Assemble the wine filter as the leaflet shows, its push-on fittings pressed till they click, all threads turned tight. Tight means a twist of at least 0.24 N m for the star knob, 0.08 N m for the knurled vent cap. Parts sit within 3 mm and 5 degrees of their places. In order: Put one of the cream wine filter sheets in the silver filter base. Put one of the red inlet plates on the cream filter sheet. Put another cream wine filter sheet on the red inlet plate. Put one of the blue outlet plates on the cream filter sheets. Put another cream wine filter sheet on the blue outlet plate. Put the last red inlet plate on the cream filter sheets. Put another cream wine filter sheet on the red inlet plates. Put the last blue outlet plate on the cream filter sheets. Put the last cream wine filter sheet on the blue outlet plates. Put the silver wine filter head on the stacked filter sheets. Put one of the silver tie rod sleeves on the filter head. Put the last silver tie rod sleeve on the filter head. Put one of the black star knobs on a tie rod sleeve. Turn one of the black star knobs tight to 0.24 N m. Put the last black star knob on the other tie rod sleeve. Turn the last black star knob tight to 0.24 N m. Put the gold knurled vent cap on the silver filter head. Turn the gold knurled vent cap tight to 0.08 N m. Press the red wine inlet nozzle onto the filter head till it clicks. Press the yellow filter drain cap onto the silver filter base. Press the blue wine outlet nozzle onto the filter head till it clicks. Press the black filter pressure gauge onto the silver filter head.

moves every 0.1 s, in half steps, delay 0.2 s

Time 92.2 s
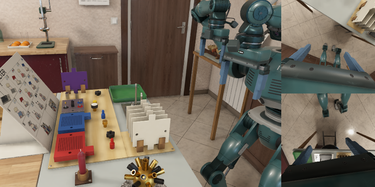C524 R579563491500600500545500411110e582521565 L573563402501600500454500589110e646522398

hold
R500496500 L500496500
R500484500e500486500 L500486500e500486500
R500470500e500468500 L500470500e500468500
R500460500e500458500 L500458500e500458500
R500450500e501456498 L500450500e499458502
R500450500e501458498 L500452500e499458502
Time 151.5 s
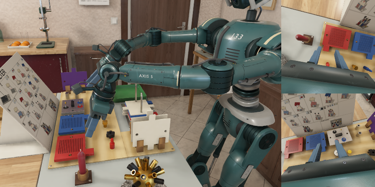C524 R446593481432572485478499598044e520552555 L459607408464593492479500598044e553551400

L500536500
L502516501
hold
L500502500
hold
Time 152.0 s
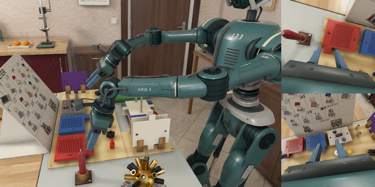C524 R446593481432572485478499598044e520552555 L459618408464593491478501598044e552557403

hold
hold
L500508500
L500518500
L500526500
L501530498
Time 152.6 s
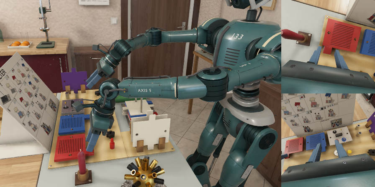C524 R446593481432572485478499598044e520552555 L459619408464593491478501598044e552558403

L501528498
L500522500
L500512500
hold
hold
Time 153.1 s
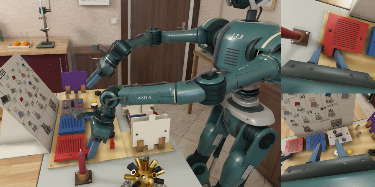C524 R446593481432572485478499598044e520552555 L459626408465593491478501598044e552561405

L500500500500500500460
L498500499500500500460
L498500499500500500460
L500500500500500500467
hold
hold
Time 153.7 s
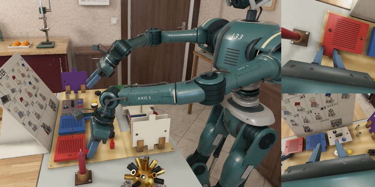C524 R446593481432572485478499598044e520552555 L459626407464593491478501598030e552562405

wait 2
L500484500
L501462503e503476486
L504436506e505460476
L511422511
L524430526499500502500
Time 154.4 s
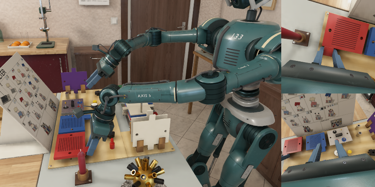C524 R446593481432572485478499598044e520552555 L459623408464593491478501598029e552559404

L543448544
L563460565
L576462582499500502500
L584464590e517472472
L585464592
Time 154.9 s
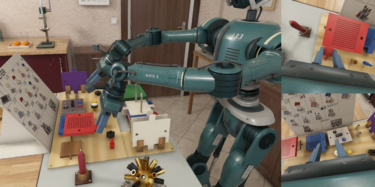C524 R446593481432572485478499598044e520552555 L468606418463593490478501598029e557550393

L585466592500500500500
L587464593
L587462593497500501500
L585464592e480474531
L582464593e477468538
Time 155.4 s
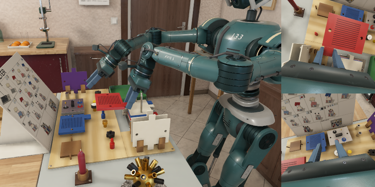C524 R446593481432572485478499598044e520552555 L492596442462592490478502598029e559544389

L580466588500500500500
L568474575499500502500
L553486559
L533508538
L514528518500500500500
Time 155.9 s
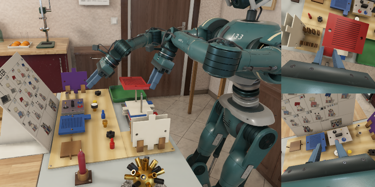C524 R446593481432572485478499598044e520552555 L515586467460591488478503597029e553537401

L504530506
L501520503
L500510500
hold
L500500500
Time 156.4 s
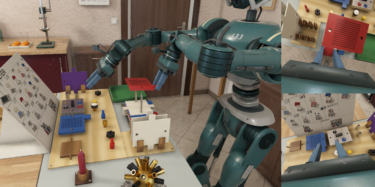C524 R446593481432572485478499598044e520552555 L519591471460591488478503597029e551540403

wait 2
L500504500499500502500
L500508500
L499514502499500502500
L499516502
L499518502
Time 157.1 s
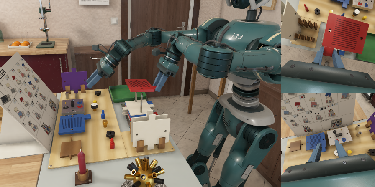C524 R446593481432572485478499598044e520552555 L519593471460591488478503597029e551540403

L500520500
L500524500
L500528500501500498500e499506502
L500536500504500495500e501514496
L498546499509500493500
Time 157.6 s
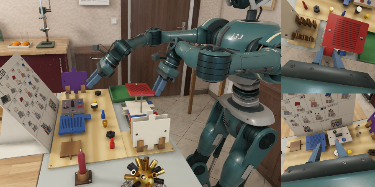C524 R446593481432572485478499598044e520552555 L519599471460591487478504597029e551544404

L498556499507500494500
L498560499
L498550499
L498534499
L497518501
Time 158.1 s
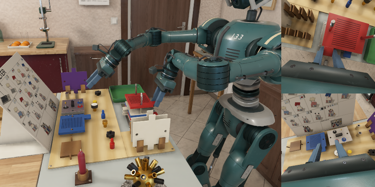C524 R446593481432572485478499598044e520552555 L518612471464593491478501597029e551551403

L497506501500498500511
hold
L500502500500500500500
hold
hold
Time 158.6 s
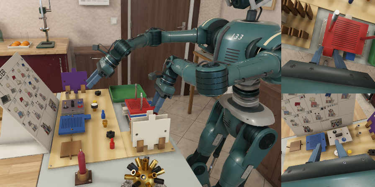C524 R446593481432572485478499598044e520552555 L518617471464593491477501597040e551554403

hold
L506488500
L512476502
L514464503e500476496
L513456501e500468494
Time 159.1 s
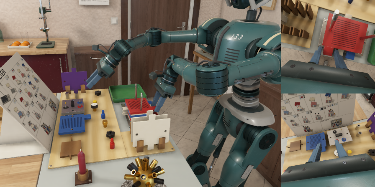C524 R446593481432572485478499598044e520552555 L519615471464593491477501597040e552554403

L505456491499500502500
L497460475499500504478
L488462448499500504500
L482464423498500506500
L476458401499500508500
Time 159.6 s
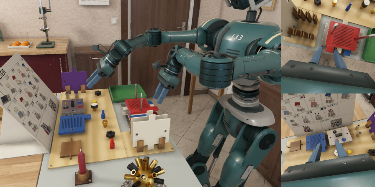C524 R446593481432572485478499598044e520553555 L520603465462592490477501597030e554546397

L474454389499502508500e571476414
L473452385498502506500e577472420
L474452388498500506500
L477458402498500506500
L480468422498500506500
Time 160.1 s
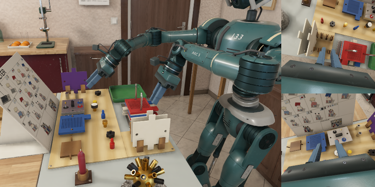C524 R446593481432572485478499598044e520552555 L513592439456589490478500598018e569541379

L488490453498500506500
L494506476
R500500500 L497510490
L499508497
L500504500
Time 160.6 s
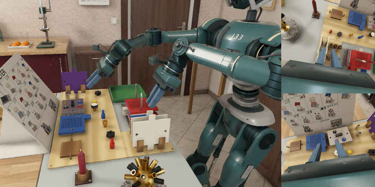C524 R446593481432572485478499598044e520553555 L509587423452587489479500598018e581540370

hold
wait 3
L500508500
L501518498500498500500
L501526498
L498528499
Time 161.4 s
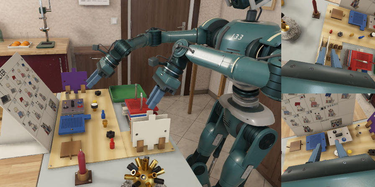C524 R446593481432572485478499598044e520553555 L509589423452587489478501598018e581541370

L498524499
L500520500
hold
hold
L500500500
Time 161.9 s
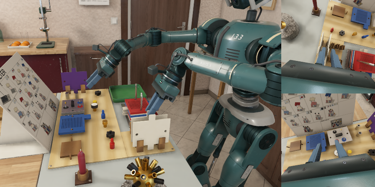C524 R446593481432572485478499598044e520553555 L509595423452587488478501597018e581544370

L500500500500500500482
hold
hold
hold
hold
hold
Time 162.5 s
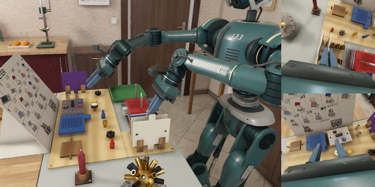C524 R446593481432572485478499598044e520553555 L509596423452587488478501597004e581544370

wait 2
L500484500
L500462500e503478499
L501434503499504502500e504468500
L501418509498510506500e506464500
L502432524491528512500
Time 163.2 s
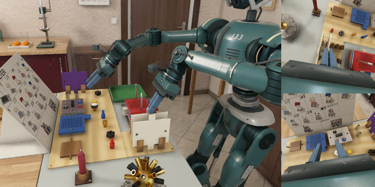C524 R446593481432572485478499598044e520552555 L509592423452587489478501597003e581542370

L501456543484546520500
L501482565478558530500
L503500582471564536500
L506508592465562540500
L507510595462558543500e464512523
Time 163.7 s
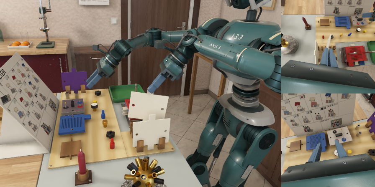C524 R446593481432572485478499598044e520552555 L510577432437578498509511599003e582537369

L509510595457554546500
L509506595454550547500
L508506593451544550500
L508506591450538554500e430516565
L509504585447530555500e429512580
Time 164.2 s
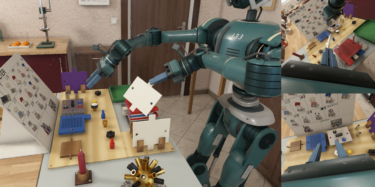C524 R446593481432572485478499598044e520552555 L512579461412544517544563565003e567543380

L508508576446524559500e435514582
L505522553446518559500
L504536534450512554500
L503546516464506540500e485554535
L500546504477502526500e502564507
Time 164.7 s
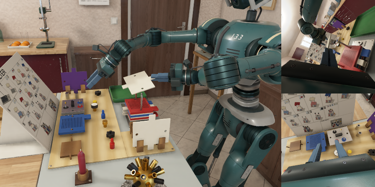C524 R446593481432572485478499598044e520553555 L514583480404508526513597518003e554547398

L500534500489502513500e510552495
L500518500e510530491
Le507514494
hold
hold
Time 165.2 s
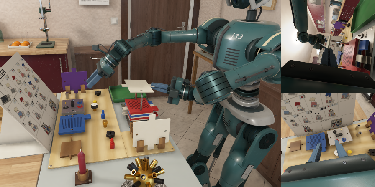C524 R446593481432572485478499598044e520552555 L515593482405492530491600498003e553560401

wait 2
L502504501497500501500
L504508501e505514493
L504512501498502499500e511522489
L502516501e510522491
L500518500
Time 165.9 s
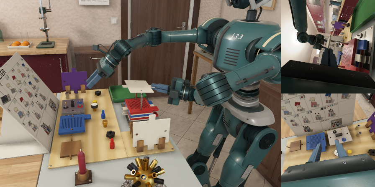C524 R446593481432572485478499598044e520552555 L515593482405492530491600497003e554562401

L500522500
L500528500500500496500
L500534500501500492500
L498542499502500490500
L498550499502500488500
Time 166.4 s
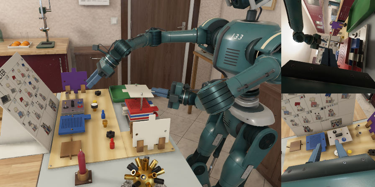C524 R446593481432572485478499598044e520552555 L516599482405494531493600496003e556567400

L498546499
L498536499e516534497
L498522499e515526495
L499510497500500500510
L498504499500500500509
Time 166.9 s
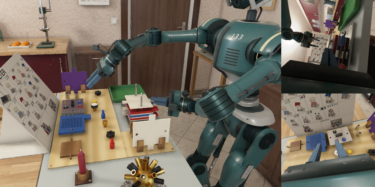C524 R446593481432572485478499598044e520552555 L516611482405501531500600498003e558574400

hold
hold
hold
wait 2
R500512494 L512500496
R499528485 L524498492
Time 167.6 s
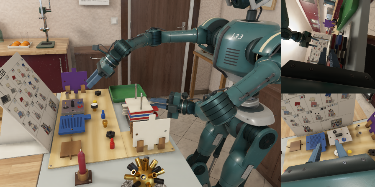C524 R446593481432572485478499598044e520552555 L515612482405500531500600498012e559575400

R498556471 L530490490503498499500
R498576461 L526482488504498495500
R497584456 L513476483515498484500
R497580456 L498474476528494472506e514476463
R499558468 L491476456542488458500e527468446
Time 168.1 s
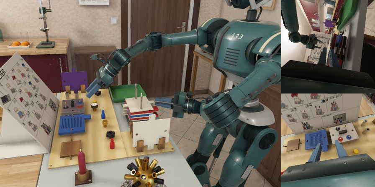C524 R445605476432572485478499598044e521558548 L521610480405502530502600499012e561576397

R500532483 L488476436552482447500e542456428
R500514494 L486472418555474444500e556448421
R499504497 L484468408555468444500e565442424
L483468404554462448500e565438435
L485468404551456449500e561436446
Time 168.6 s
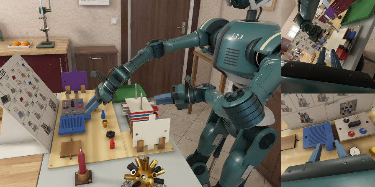C524 R445618468432572485478499598044e522565539 L518603465408531523538583541018e570566381

L485466404546450451500e554444459
L486466403544446452500e547452471
Re500504500 L488466403540440455500e536456479
Re500504500 L489466406536436460500e521464489
L491470415531434465500e504472500
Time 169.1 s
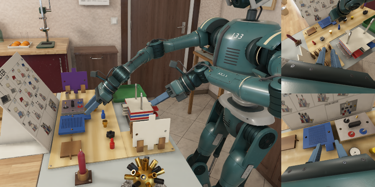C524 R445618468432572485478499598044e522564538 L514593438424565508536531588018e587550366

L495478430525436469500e492480503
L496492454517450477500e484486509
L497504473509468486500
L501510487503484493500
L501508496
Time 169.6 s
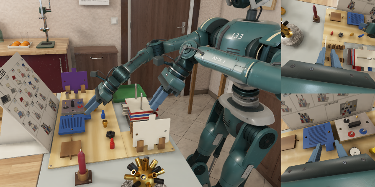C524 R445618468432572485478499598044e523565538 L511586418449585491484501599018e588543366

L500506500
hold
hold
hold
R499508502
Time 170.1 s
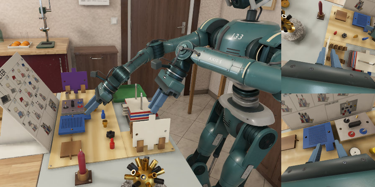C524 R445618468432572485478499598044e522565539 L511588416452587488477500597018e587543366

R499518502
R499526502
R500528500
R500524500
R499520502
R500512500
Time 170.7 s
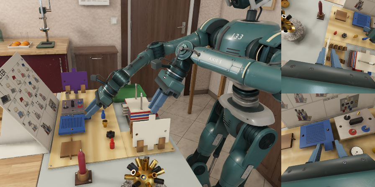C524 R445623469432572485478499598044e523567538 L511588416452587488478501597018e587543366

hold
hold
R499500502500500500460
R499500502500500500460
R500500500500500500460
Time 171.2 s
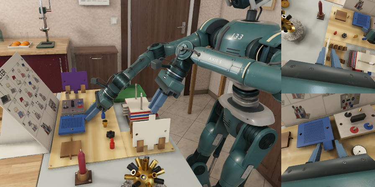C524 R445626469432572485478499598044e524569537 L511588416452587489478501597018e587543366

hold
hold
hold
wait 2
R500482500
R500462500
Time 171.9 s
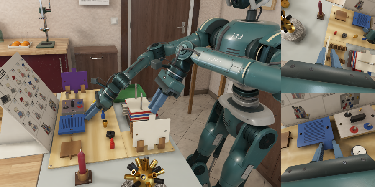C524 R445626469432572485478499598029e524569537 L511588416452587488478501597018e587543366

R500430500
R504406501e487448523
R519404505497500501500
R537422514
R564444524497500501500
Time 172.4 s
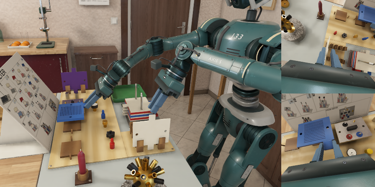C524 R445609469432571485478499598029e522561540 L511588416452587489478501597018e587543366

R588462533499500502500
R607470540499500504500
R617472542
R618472543497500501500
R618472543
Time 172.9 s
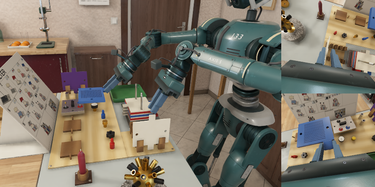C524 R468595477430569484478501598029e521555558 L511588416452587489478500597018e587543366

R618470545497502501500
R616470544
R607474539499500502500
R592480533499500502500
R564498524
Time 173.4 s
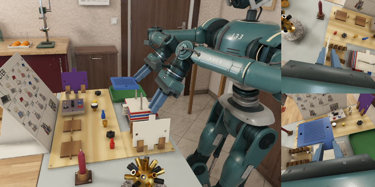C524 R501587488429568482478502598029e524553571 L511588416452587489478500597018e587543366

R537518514498502499500
R518532505
R506532500
R503520499
R500506500499500502500
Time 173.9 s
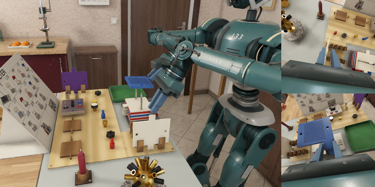C524 R513589493428567482479503598029e524555572 L511588416452587489478501597018e587543366

hold
hold
hold
R501504498
R501508498
R501514498
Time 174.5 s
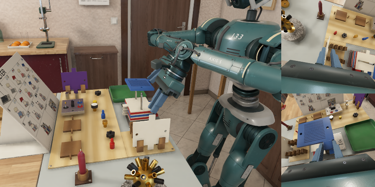C524 R513591493428567482479503598029e524556572 L511588416452587488478501597018e587543366

R501518498
R500520500
R500518500e500500500
R500520500e501506503
R500526500e503510499 L500502500
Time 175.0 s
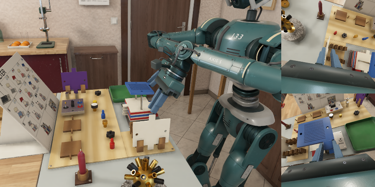C524 R513596492428567482479503598029e525558572 L511588416452587489478501597018e587543366

R500534500504500495500e501512496 L500510500
R498542499510500491500 L500518500
R499548497 L500524500
R500548500 L500528500
R500536500 L500526500
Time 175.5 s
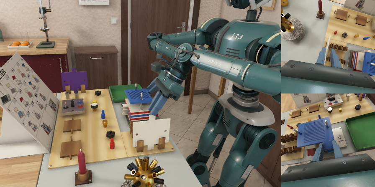C524 R513605492431570485479500598029e525561571 L511591416452587488478501597018e587544366

R500522500 L500520500
R500510500500500500500 L500510500
hold
L500500500
R500500500501500498511 L500500500500500500482
